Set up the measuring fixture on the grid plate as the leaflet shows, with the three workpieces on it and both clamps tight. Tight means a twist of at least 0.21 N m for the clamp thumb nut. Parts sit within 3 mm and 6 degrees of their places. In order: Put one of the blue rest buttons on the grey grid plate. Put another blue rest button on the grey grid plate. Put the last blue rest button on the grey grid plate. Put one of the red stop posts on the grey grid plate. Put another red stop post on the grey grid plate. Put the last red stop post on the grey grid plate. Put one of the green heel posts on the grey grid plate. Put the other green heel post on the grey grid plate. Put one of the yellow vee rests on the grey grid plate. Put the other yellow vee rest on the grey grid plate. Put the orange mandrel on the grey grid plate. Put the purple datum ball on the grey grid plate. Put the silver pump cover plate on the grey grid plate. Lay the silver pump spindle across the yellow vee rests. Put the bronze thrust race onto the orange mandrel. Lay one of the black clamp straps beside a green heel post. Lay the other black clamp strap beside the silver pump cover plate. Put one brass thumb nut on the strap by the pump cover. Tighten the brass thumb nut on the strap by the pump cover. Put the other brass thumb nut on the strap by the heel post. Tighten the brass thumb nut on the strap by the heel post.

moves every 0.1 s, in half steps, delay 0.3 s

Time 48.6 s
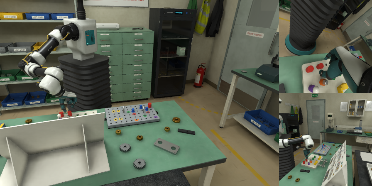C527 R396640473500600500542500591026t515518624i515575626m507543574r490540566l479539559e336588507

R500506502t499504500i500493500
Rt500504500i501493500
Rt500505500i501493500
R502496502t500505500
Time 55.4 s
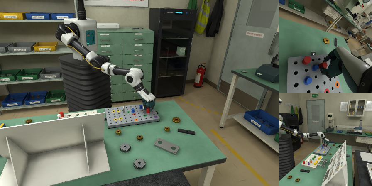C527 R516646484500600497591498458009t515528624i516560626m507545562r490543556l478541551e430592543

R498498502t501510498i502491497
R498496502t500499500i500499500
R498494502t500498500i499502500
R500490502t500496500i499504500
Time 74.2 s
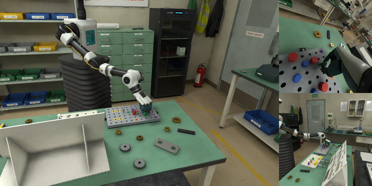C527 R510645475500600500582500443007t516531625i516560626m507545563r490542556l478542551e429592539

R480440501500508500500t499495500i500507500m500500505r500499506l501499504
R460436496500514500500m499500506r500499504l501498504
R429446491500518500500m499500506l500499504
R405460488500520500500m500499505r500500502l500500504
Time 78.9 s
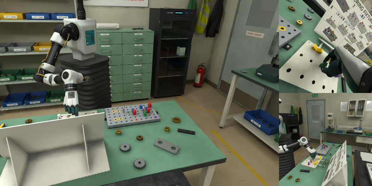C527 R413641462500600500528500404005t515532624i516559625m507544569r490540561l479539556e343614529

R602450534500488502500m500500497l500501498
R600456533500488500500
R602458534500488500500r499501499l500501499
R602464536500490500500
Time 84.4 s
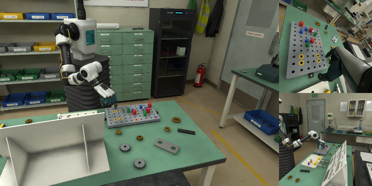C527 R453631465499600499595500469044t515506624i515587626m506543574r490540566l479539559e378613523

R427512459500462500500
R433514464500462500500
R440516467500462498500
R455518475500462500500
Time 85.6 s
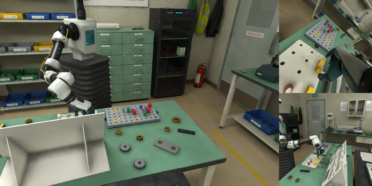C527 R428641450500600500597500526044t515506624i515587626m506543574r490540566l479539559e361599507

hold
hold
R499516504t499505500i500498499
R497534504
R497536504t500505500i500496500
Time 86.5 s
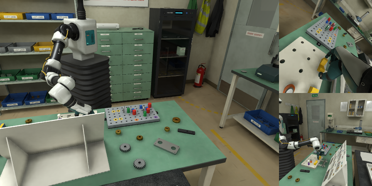C527 R428648450500600500596500526035t515512624i515581625m506543574r490540566l479539559e363601508

Rt500499500i500495500
R498496502t501506499i501493499r500500499
Rt502516498i502487498m500500497r500500497l500500498
Rt502524496i502481496l501500497
R500486502i502481496m500500497r500500497
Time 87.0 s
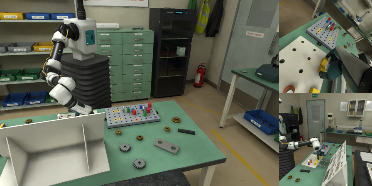C527 R428648450500600500597500526032t515513624i515577625m506543574r490540566l479539559e363601508

R500470502t501523496i502478496m500500497r500500497l501501497
R515460508m500500497
R542464518m500500497r500500497l500500498
R572474529m500500497l500500498
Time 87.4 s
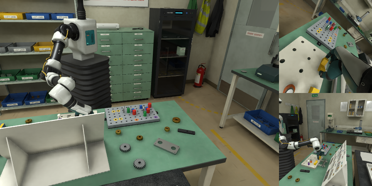C527 R428645450500600500597500526030t515515624i515576625m506544569r491540561l479540555e362600508

R596482535i502478495m500500497r500500497l500500498
R606488538
R607492540m500501497r499501498l500501498
R603496540
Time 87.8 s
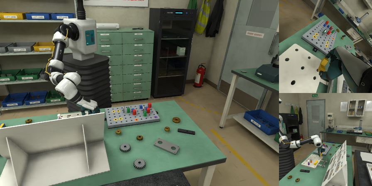C527 R443641455500600500597500526030t515515624i515576625m506544566r491540558l479540553e373602510

R594498534
R578502530r500502499l500501499
R559504523
R534506515
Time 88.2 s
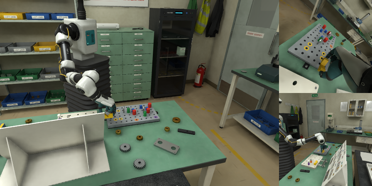C527 R464641462500600500597500526030t515515624i514576625m506545563r490541557l479541551e392603515

R515500508
hold
hold
hold
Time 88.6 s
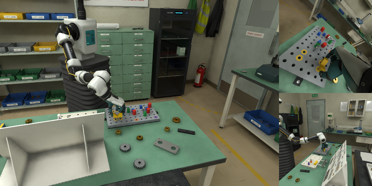C527 R470642464500600500596500526030t515515624i514576625m506545563r490543556l478542551e400601518

R500498502500498500500
R500502502
R500504502500498500500
R500506502
R500506502
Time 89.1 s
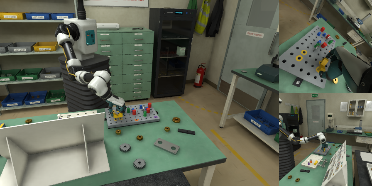C527 R470643464500600500596500527030t515515624i514576625m506545563r490543556l478542551e400601518

R499506504
R499506504
R500506502
R500504502
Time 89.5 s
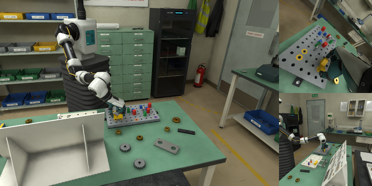C527 R470645464500600500596500528030t515515624i514576625m506545563r490543556l478542551e401601518

R500504502
R499502504
hold
hold
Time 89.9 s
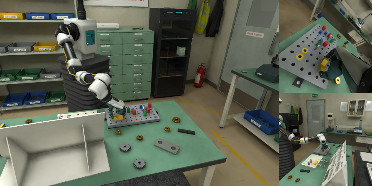C527 R471647464500600500596500527030t515515624i514576625m506545563r490543556l478542551e401601518

Rt500517497i502483497
R498496502t500506499i501494499
R498494502t500499500i500501500
R498488502t500497500i500503500
R500472502t500495500i500505500
R496458501t500490500i500511500m500499505r500500503l500498504
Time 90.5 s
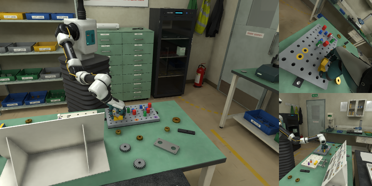C527 R470647464500600500596500527033t515513624i514578625m506545563r490543556l478542551e401601518

R471458494t500494500i500508500m500498507r500499504l500499503
R440468485i501504500m500499507r500498507l501498505
R411478474m500500506r500499504
R399484471r500501503l500500502
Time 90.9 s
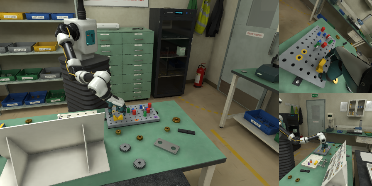C527 R469641464500600500596500527045t514506624i514587625m506543568r490542559l478540553e399601517

R391490470t500501500r500500502l500500502
R391490470r500499503
R393492470500502500500m500500501l500500502
R392492468l500500502
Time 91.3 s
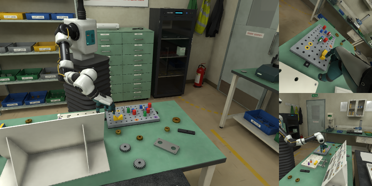C527 R449638458500600500596500527045t515506624i515588626m506543573r490541564l478540557e380603511

R392496468
R394496468
R395500470
R403500471
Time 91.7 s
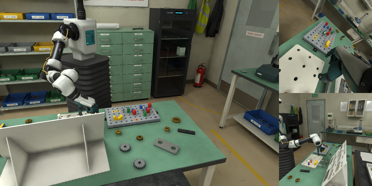C527 R424637450500600500596500527044t515506624i515588626m506543574r490540566l478539560e359598506

R420502478
R440506485
R469510493
R488512498
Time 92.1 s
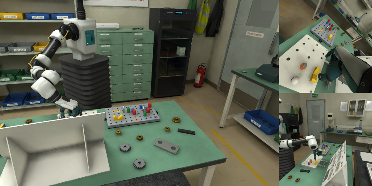C527 R408638445500600500596500527044t515506624i515588626m506543574r490540566l478539560e344589504

R500510502
hold
R501500504
hold
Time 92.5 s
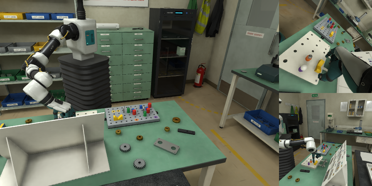C527 R403641444500600500596500527044t515506624i515588626m506543574r490540566l478539560e342588504

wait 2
R500516502t501505500i500496500
R500534502
R499534504t500505500i500496500
R499518504t500504500i500495500
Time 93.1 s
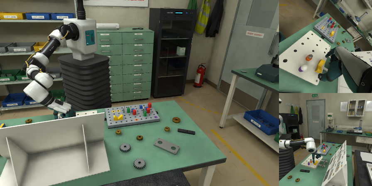C527 R403642444500600500596500527043t515507624i515587626m506543574r490540566l478539560e343589504

R500506502i500495500
Rt500503500i500495500
Rt500503500i500495500
R499496504t500499500i500499500
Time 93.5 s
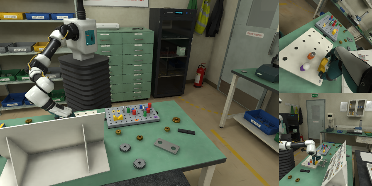C527 R403648444500600500596500527033t515513624i515580626m506543574r490540566l478539560e345591505

Rt500507499i500493499m500500499r500500499l501500499
Rt501516498i501485497m500500497r500500497l501500497
Rt501522497i502479496
R500486502m500500497r500500497l501500497
R500470502t502523496i503478496m500500497r500500497
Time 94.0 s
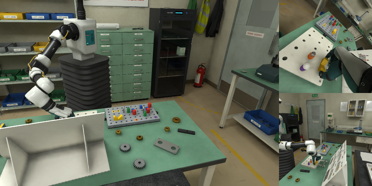C527 R403648444500600500596500527030t515515624i515577625m506543572r490540564l479539558e345592505

R512462512m500500497r500500497l500500498
R534466527t501522496m500500497r500500497l500500498
R558476545
R577484556i502478495m500500497r500501497l500501498
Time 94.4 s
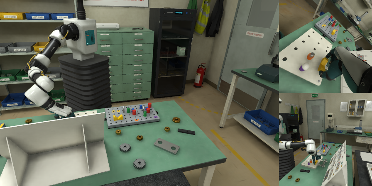C527 R405643445500600500596500527029t515516624i516577626m506543568r490540560l479539555e343590505

R586488563
R588490564t502523496m500500497l500501498
R588492564m500501498r499501499
R586494563
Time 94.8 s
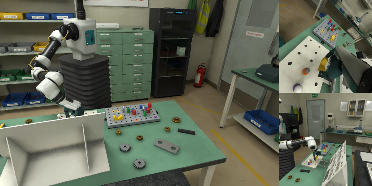C527 R418641454500600500596500527029t515516624i516577626m507543565r491541558l479540553e346595507

R588496564
R586496563m500501499r500501499l500501499
R588496564
R588498564
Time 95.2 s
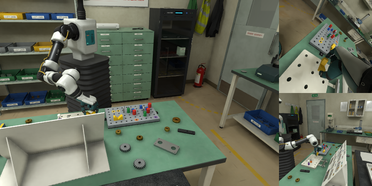C527 R438640468500600500596500526030t515516624i516577626m506544563r490542557l478541551e359606513

R584500563
R576500558
R562502546
R545506535
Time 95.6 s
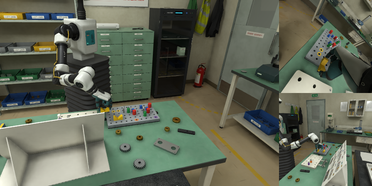C527 R456641480500600500596500527030t515516624i516577626m506545563r490542556l478542551e377614523

R529504523
R512500512
hold
hold
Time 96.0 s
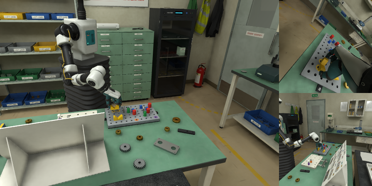C527 R464642486500600500596500527030t515516624i516577626m506545563r490542556l478542551e388616531

R500498502t503522496r500501500
R500502502500502500500
R500506502
R499506504500502500500
R499506504
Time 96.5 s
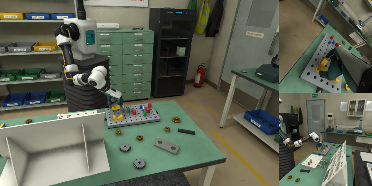C527 R464643486500600500596500526030t515516624i516577626m506545563r490543556l478542551e389616531

R500506502
R500506502
R500506502
R499506504
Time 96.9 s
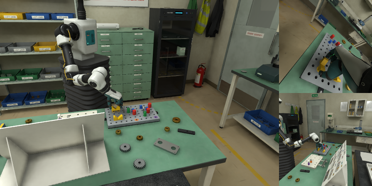C527 R464645486500600500597500525030t516516625i516577626m506545563r490543556l478542551e388617532

R499506504
R500504502
R500500502
hold
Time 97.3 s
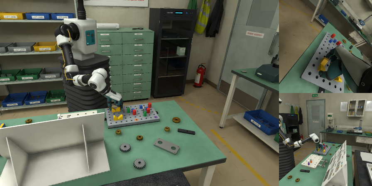C527 R464647486500600500597500525030t516516625i516577626m506545563r490543556l478542551e388617532

hold
Rt501512498i501489498
R500496502t499500500i500500501
R499494504t500498500i500502500
R500490502t500496500i500504500
R500474502t500493500i500507500m500499503r500499502l500499501
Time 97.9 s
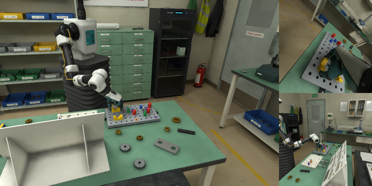C527 R464647486500600500597500525032t516515624i516578626m506545563r490543556l478542551e388617532

R496456501500498500500t500495500i500506500m500499507r500500504l501498505
R475446492500488500500m500498507r500499503l500499504
R456450483500480500500t499500500m500500506r500498506l501498504
R464466486500484500500i499500500m500500505r500498505l500499504
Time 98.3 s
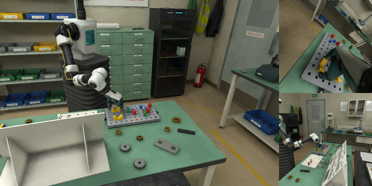C527 R464643486500600500597500526041t516508625i516584626m506544566r490542558l478540552e388616531

R484484496t500501500r500499505l501500504
Rr500500502
Rr500500502
Rr500500501l500500501
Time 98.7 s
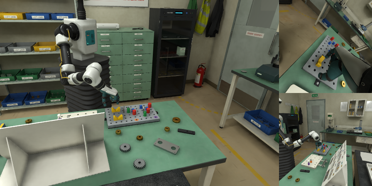C527 R458636483500600500594500535041t515508624i515585626m506543573r490540564l479539558e383614525

hold
R490496499500498500500t500505500i501496500
R456490483500488500500t500511500i501490500
R418484467500478500500i500490500
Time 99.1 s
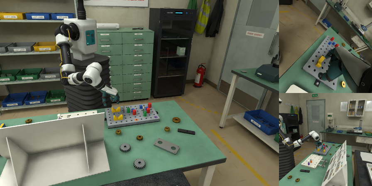C527 R458636483500600500594500535041t515509624i515585626m506543574r490540566l479539560e383613525

R395484456500472500500t500504499i500496499r500500499
R389488455500472500500t500501500i500498500r499500500
R391494455500472500500t500503499i500493499r500500499l500500499
R395496456500472500500t500512498i501484497m500500497r500500497l500500497
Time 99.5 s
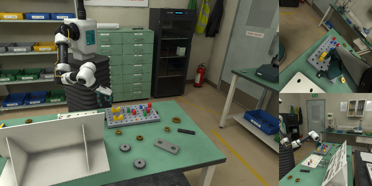C527 R445634478500600500589500546026t515519624i515575626m506543574r490540566l479539560e370609516

R395500456500472500500t500503500i500497500m499500500r501500500l501500500
R395504458500472500500t500496501i500507501m500500501r500500501l500500501
R399510459500472500500m500500502
R407514462500472502500
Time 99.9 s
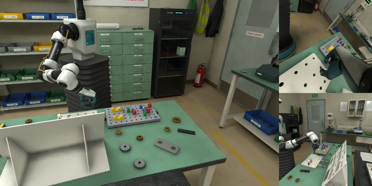C527 R420634467500600500576500565016t515524623i516567625m506543573r491540565l479539559e353598507

R426518471500470502500t500499500
R446522480500472502500
R473522492502482500500
R492516499
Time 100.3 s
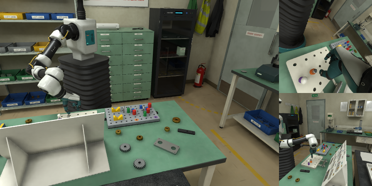C527 R404638460500600500563500577025t515519624i516574625m506543574r490540566l478539559e346591504

R500508502
R499504504498500502500
hold
hold
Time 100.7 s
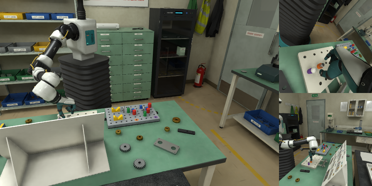C527 R400642458500600501557499582025t515519624i516574625m506543574r490540566l478539559e350592504

hold
R499516504t500505500i500496500
R497534504
R497534504t500505500i500496500
R500518502t500504500i500496500
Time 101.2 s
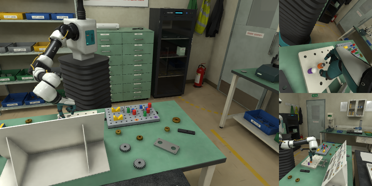C527 R400642459500600500557500582024t515520624i516574625m506543574r490540566l478539559e350593505

R500506502t500504500i500496500
Rt500504500i500496500
Rt500504500i500495500
Rt500504500
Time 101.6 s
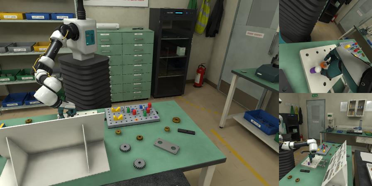C527 R400649459500600500557500582015t515526624i516569625m506543574r490540566l478539559e352595506

Rt500504500i500495500
Rt499500500i500499500
Rt500506498i500493498m500500499r500500499l501500499
R500488502t501512496i501488496m500500497r500500497l501500497
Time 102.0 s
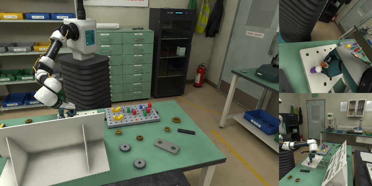C527 R400649459500600500557500582009t515530625i516564626m506543574r490540566l478539559e352595506

R502470502t502515495i502485495
R512460504500510500500m500500497r500500497l501500497
R531464507500524500500t501515496i503484495m500500497r500500497
R555474508500536500500m500500497l500500498
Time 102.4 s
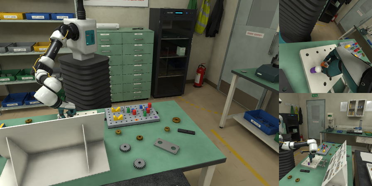C527 R400647459500600500557500582007t515532624i515563625m506544572r490540563l479539557e351594505

R578478508500540500500t501515495m500500497r500500497l500500498
R590480507500542500500t501516495m500500497l500500498
R594482508500542500500m500500497r500501497l500501498
R592484510498542500500i502484494m500500497l500501498
